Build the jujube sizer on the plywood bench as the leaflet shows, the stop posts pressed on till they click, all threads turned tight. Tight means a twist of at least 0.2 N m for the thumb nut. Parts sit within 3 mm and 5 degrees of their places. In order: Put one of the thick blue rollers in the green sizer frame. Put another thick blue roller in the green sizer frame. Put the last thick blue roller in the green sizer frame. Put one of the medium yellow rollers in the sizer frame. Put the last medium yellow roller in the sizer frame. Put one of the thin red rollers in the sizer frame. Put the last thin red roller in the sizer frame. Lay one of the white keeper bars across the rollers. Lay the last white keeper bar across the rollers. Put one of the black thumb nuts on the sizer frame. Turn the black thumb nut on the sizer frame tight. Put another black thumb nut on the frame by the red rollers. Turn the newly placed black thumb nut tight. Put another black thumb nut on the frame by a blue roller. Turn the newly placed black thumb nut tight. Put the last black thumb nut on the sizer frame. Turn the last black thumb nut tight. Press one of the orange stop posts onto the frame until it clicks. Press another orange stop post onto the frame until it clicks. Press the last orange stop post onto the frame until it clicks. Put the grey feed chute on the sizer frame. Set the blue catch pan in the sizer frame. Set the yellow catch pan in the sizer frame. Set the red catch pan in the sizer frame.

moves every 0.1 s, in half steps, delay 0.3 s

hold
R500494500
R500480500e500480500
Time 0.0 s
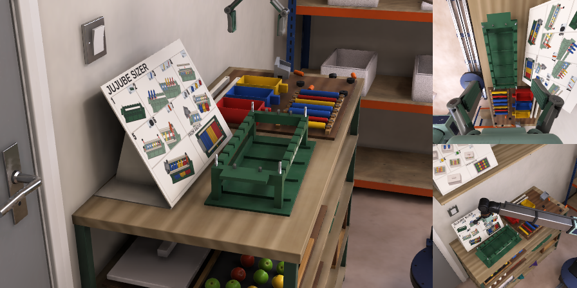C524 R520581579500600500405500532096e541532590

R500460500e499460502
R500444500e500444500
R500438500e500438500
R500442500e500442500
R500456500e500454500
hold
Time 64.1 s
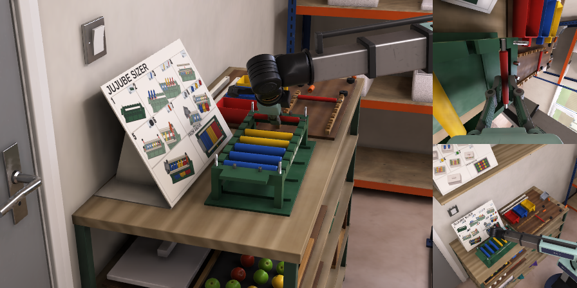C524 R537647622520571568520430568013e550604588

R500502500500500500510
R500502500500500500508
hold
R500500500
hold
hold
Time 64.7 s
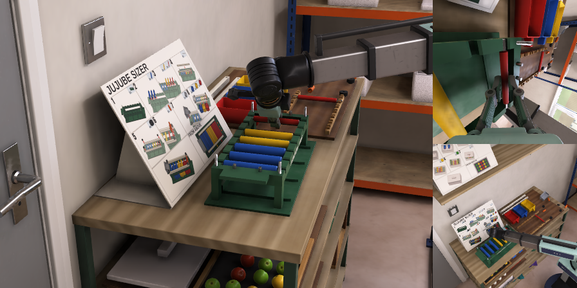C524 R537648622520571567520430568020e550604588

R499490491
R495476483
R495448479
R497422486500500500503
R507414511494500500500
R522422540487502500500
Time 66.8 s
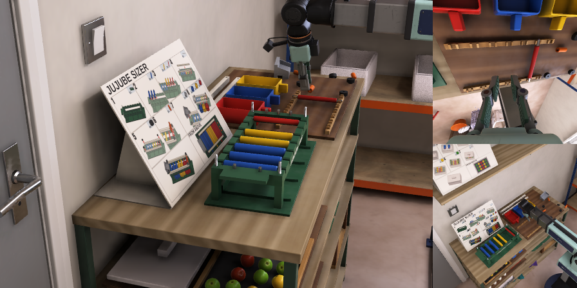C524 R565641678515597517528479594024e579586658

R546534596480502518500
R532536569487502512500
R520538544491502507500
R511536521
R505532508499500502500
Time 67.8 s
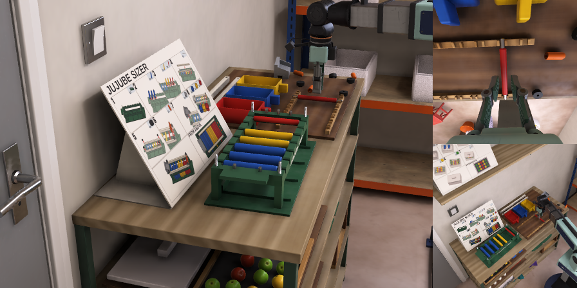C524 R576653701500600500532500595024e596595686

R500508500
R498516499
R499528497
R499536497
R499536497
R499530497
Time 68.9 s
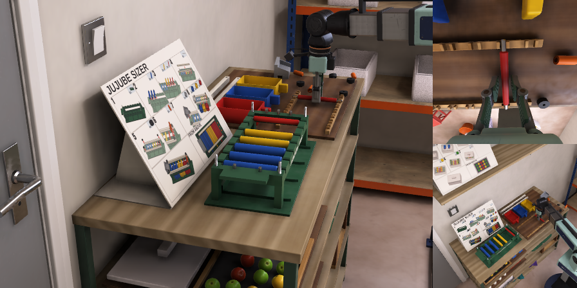C524 R576661701500600500531500595024e595601685

hold
hold
hold
hold
R500482500
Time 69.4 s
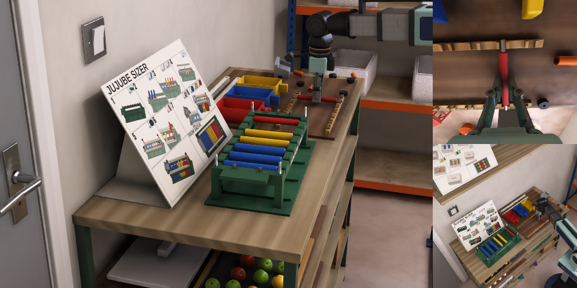C524 R576661701500600500532500595012e595601685

R501462498
R496430492
R492408482
R480408456
R465422427
R453442397
R444456381498498499500
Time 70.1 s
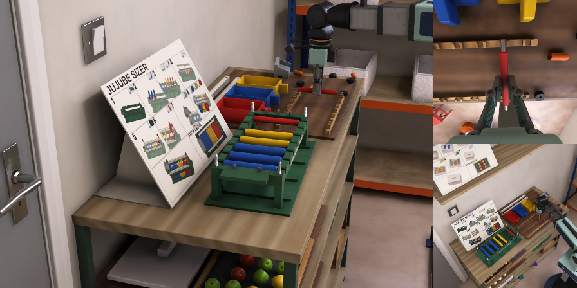C524 R575651699500600500531500595012e595591683

R441466372
R438468368
R437468366
R437468366499498502500
R437470366
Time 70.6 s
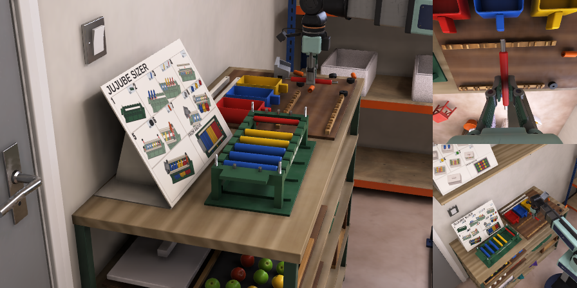C524 R565640679500600500531500595012e586583665

R438472366
R438476366498498499500
R437480366
R435484365
R435490365
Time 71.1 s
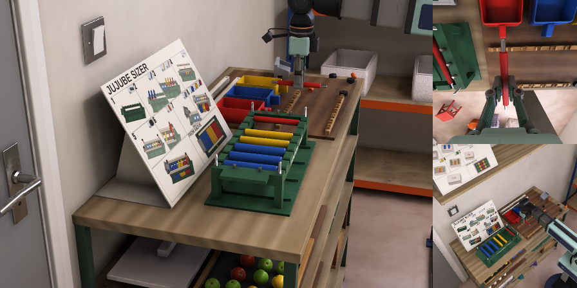C524 R553634653500600501530500595012e576578643

R438496368
R440502373499498502500
R449512390
R460522413
R475536442
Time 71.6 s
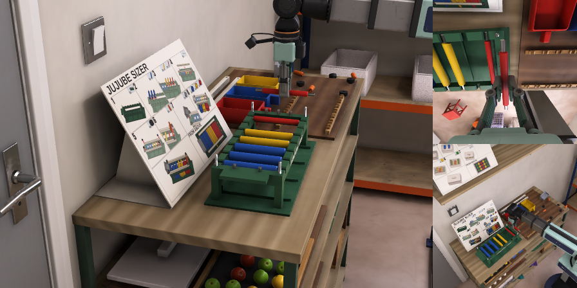C524 R540632627501600500529500596012e564577622

R486546467498500499500
R495546485
R498538495
R498524499
hold
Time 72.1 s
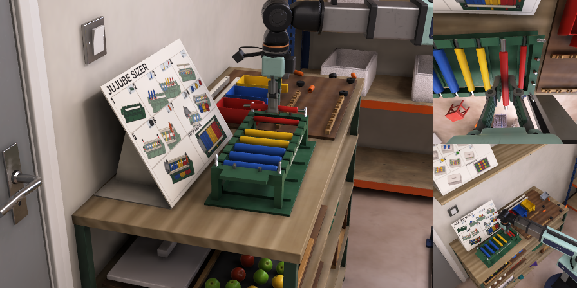C524 R534637613500600500529500596012e559582612

R500504500
hold
hold
hold
R499508502
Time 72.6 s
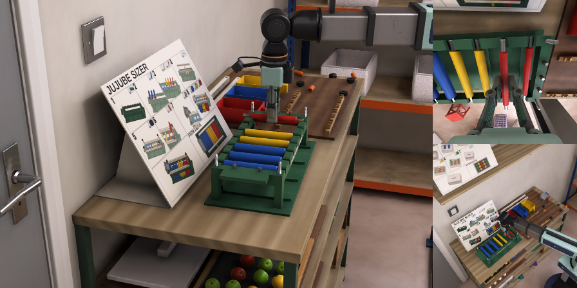C524 R534641612500600500529500596012e558585612

R499516502
R499526502501500503500
R499530502
R499530502
R500526500
R500518500
hold
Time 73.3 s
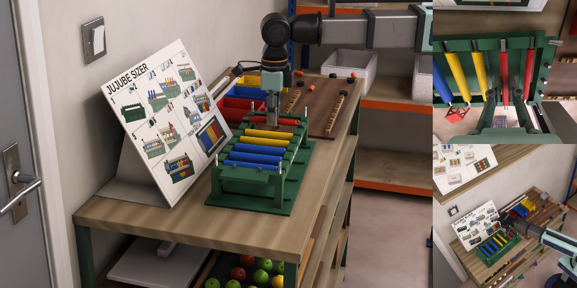C524 R534645612500600500529500596012e559589612

hold
hold
R500502500500500500510
R500500500500500500508
hold
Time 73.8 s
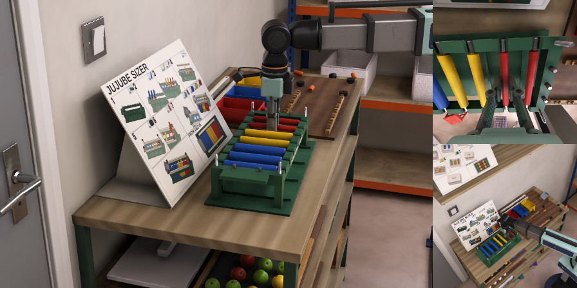C524 R534648613500600500529500596012e559591612

hold
R500500500
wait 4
R500484500
R499464502
R498434506500502500500
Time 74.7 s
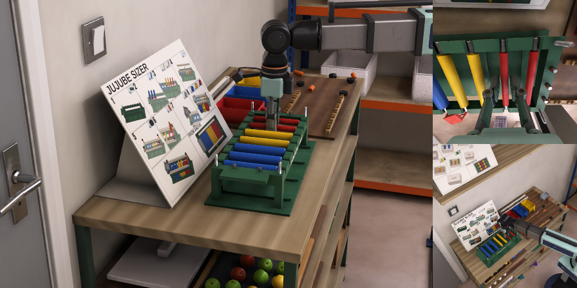C524 R534648613500600500529500596021e559591612

R495412513500506500500
R490418533500516500500
R483436558500526500500
R476464583500536500500
R470484598500544500500
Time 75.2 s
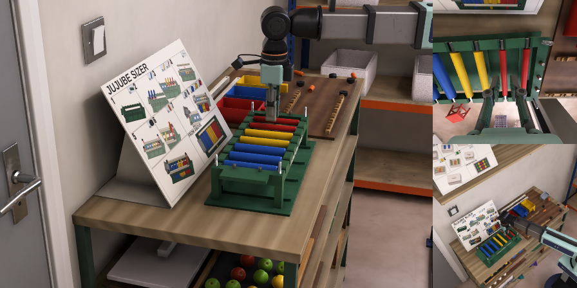C524 R533636614500600500531500595021e558581613

R467494607500548500500
R466498609500552500500
R465500611500552500500
R465502611500552500500
R465506611502550501500
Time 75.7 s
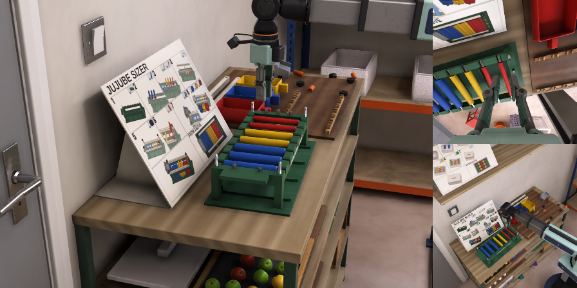C524 R528632632500600500557501582021e552577629

R465510611502550501500
R465516611503550499500
R467520612501552498500
R467522612500552500500
R465522611500552500500
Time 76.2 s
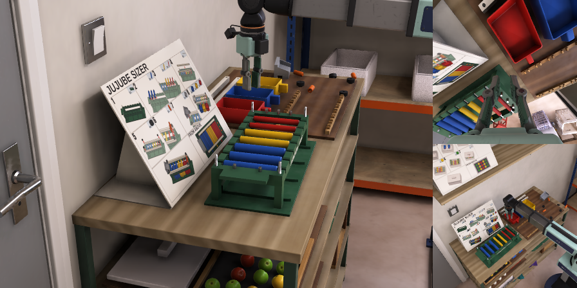C524 R521633654500600500581500558021e545578648

R465522611500552500500
R465524611500552500500
R465526611500550500500
R467526612502550501500
R465524611502550501500
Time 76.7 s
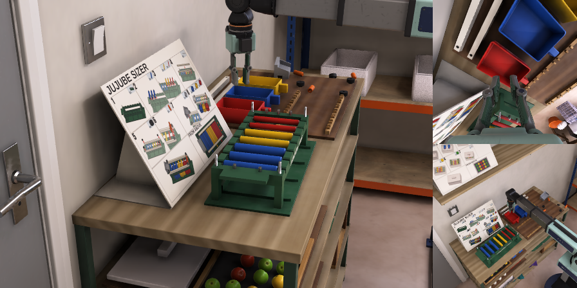C524 R514638676500600500597500526021e537581667

R466524609502550501500
R466524609500550500500
R468526605500548500500
R472528592500544500500
R477532575500536500500
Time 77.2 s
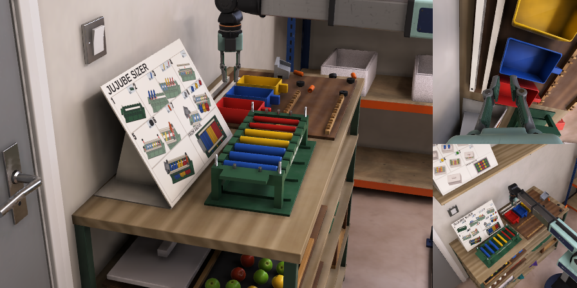C524 R508642697500600500600500492021e530586686

R486536550500524500500
R491538531502514501500
R497536514
R500532506
R499522502
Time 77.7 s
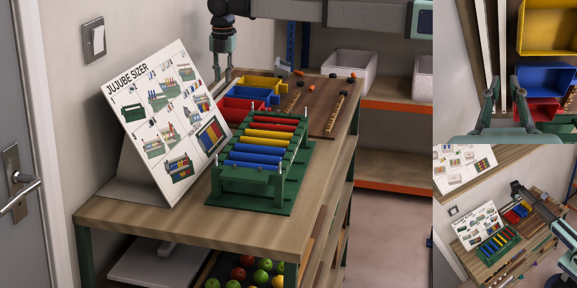C524 R503649711500600499595500470021e525591700

hold
hold
hold
R500508500
R500516500
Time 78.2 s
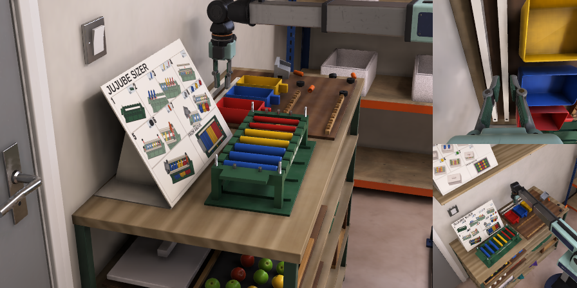C524 R503653712500600500595500469021e525595700

R501530503
R501538503
R501540503
R500534500
R500522500
hold
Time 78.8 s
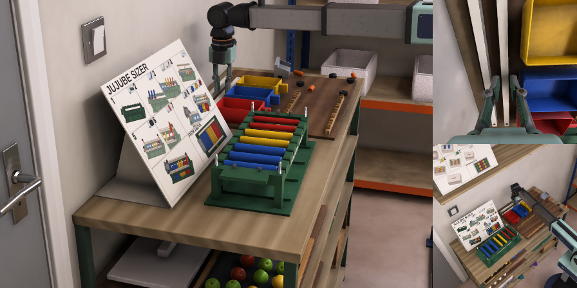C524 R503658712500600500595500469021e525600700

hold
R500500500500500500479
R500500500
hold
hold
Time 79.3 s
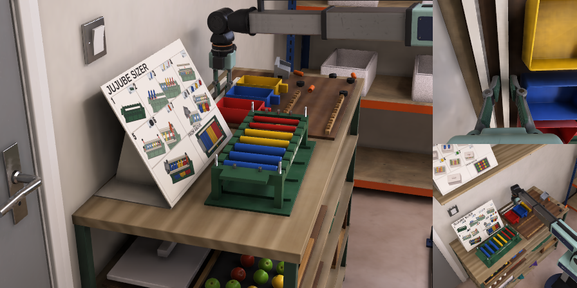C524 R503661712500600500595500469021e525602700

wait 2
R500484500
R500466500
R504432500
R514408497
R538404489
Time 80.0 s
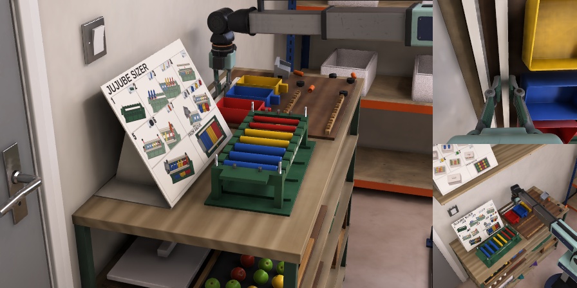C524 R503660712500600500595500469014e525601700

R562412476
R582430458
R582442439
R563452415
R535456394498498499500
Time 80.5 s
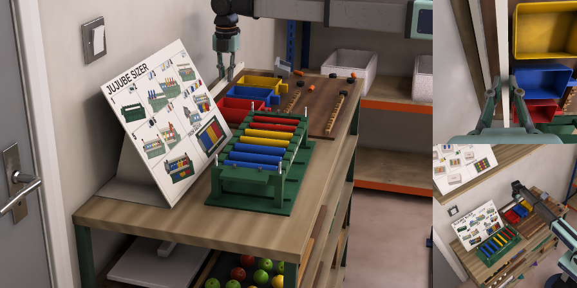C524 R509644710500600500595500469014e533586697

R512460376
R498464367
R491468362
R488472359
R489478357
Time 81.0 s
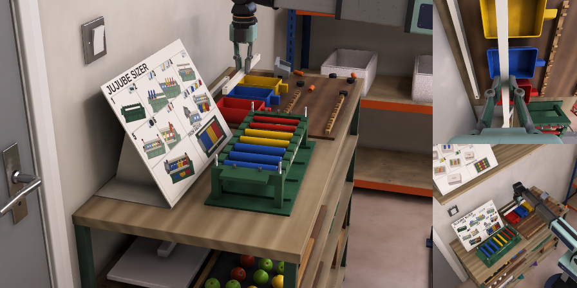C524 R518635692500600500595500470014e541578679

R488484355500498500500
R488488355
R488490355
R488492355
R489492355
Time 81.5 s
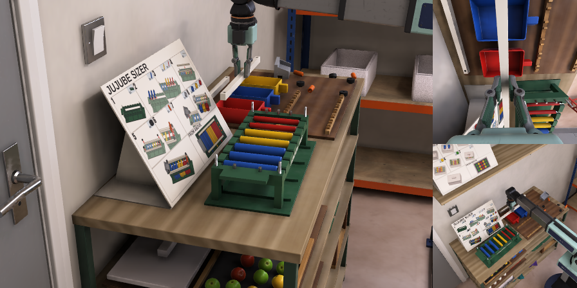C524 R516630664500600500595500470014e540575654

R488492355
R488492355
R488492355498498499500
R490492354
R489492355
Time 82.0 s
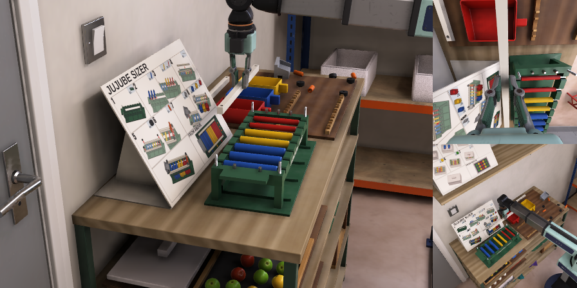C524 R514629636500600500596500470014e538574629

R489494357
R488498370
R490504390
R493516421
R496524452
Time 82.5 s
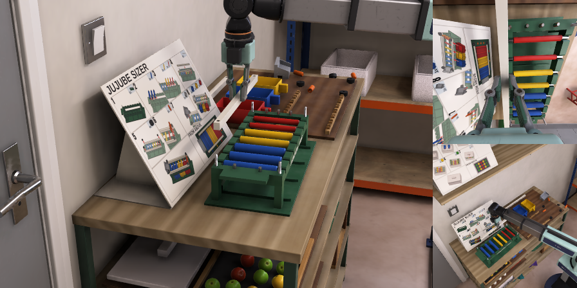C524 R511627608500600500596500471014e536573606

R498528476
R500526489
R501518496
R501512498
hold
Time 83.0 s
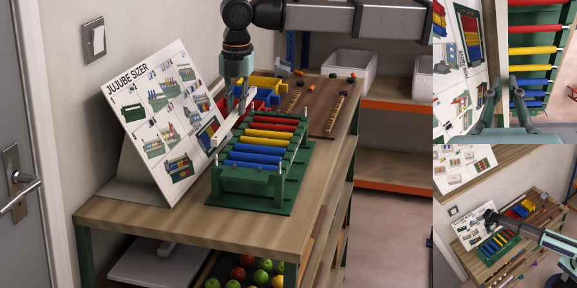C524 R510631595500600500596500471014e535576597

hold
hold
hold
R499502502502498501500
R499506504
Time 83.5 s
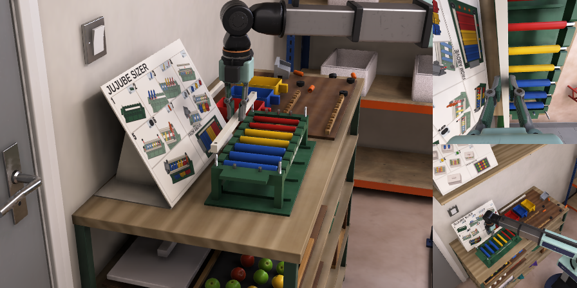C524 R510633594500600500596500471014e535577596

R500510504
R500514504502498501500
R501520503
R500524500
R500530500
R500532500
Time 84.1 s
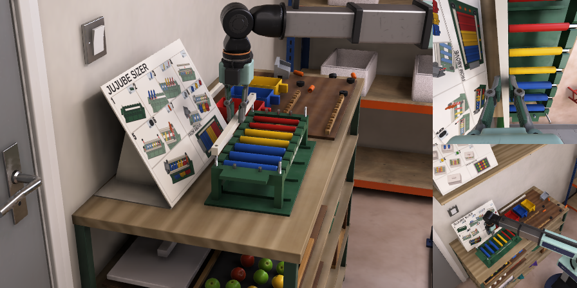C524 R510635595500600501596500472014e535579596

R500532500
R500528500
hold
hold
hold
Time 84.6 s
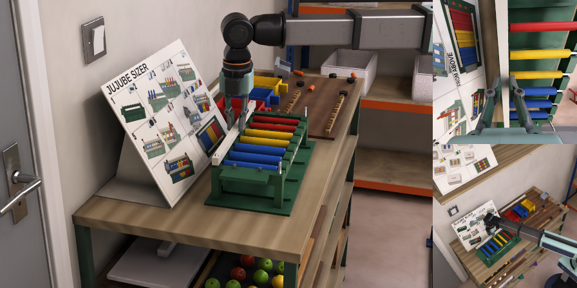C524 R510641595500600501596500472014e535585596

R500502500
hold
hold
R500502500500500500510
hold
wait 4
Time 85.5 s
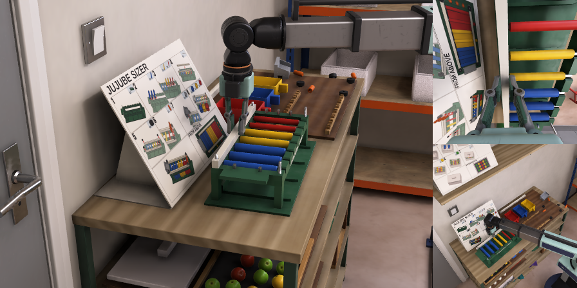C524 R510642595500600501596500472023e535586597

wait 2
R500476500
R498452506
R495438530
R492442563
R487462600502500501500
R483480626501502503500
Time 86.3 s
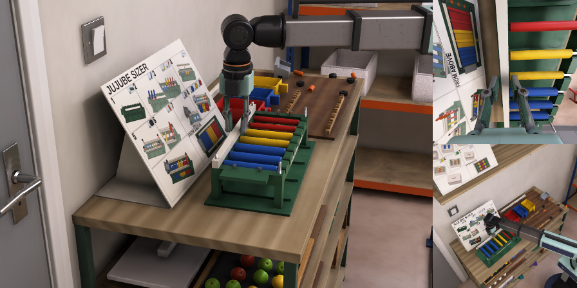C524 R510638595500600501596501472024e535581597

R480494640
R480500646
R479506648
R480510646501502503500
R480516646
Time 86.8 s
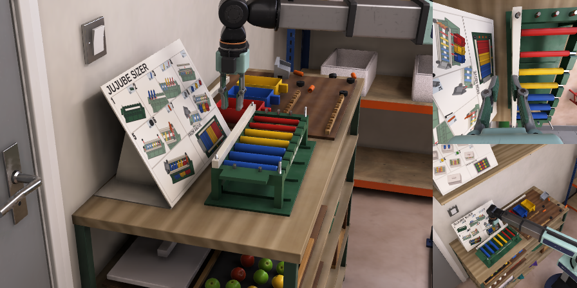C524 R507632616499600501596502472024e533577617

R480520646
R480522646
R480524646501502503500
R480526646
R480526646
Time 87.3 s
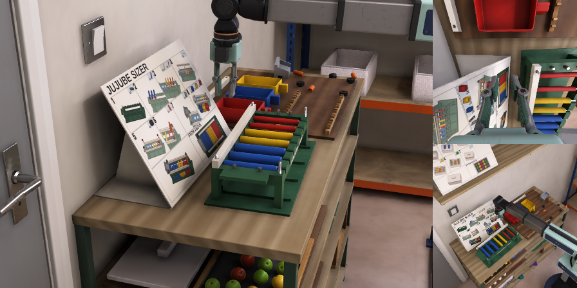C524 R503635645498600501596503471024e529579642

R480528646
R480526646
R480526646501502503500
R480526646
R480526646
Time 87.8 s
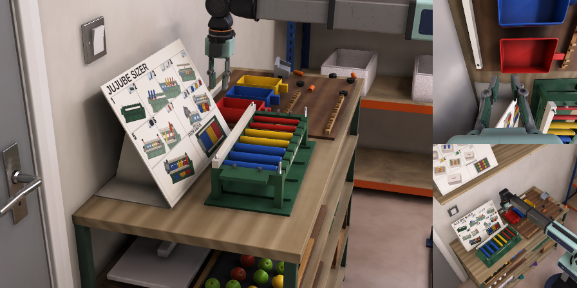C524 R499640673497600501595504470024e525584667

R482526642
R484528630501502503500
R486530612
R489534581
R491536552
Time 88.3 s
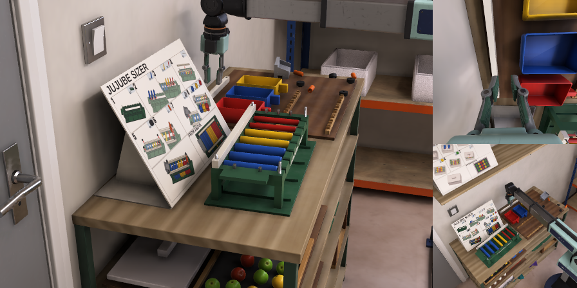C524 R495645704495600501595505469024e520588692

R497536526
R498532512
R500522504
hold
hold
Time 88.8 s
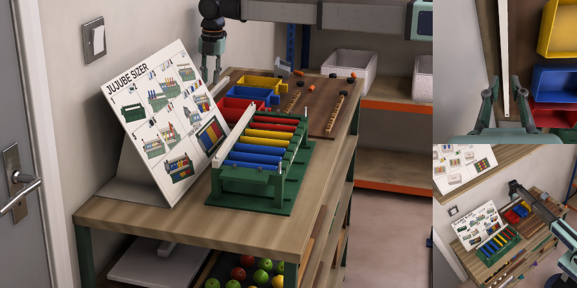C524 R494651715495600501595506469024e519594702

hold
R500508500
R500516500
R500530500
R499538502
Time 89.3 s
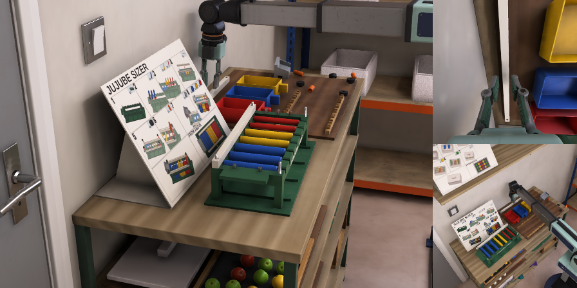C524 R494654715494600502595506469024e519596702

R499540502
R499534502
R500522500
hold
hold
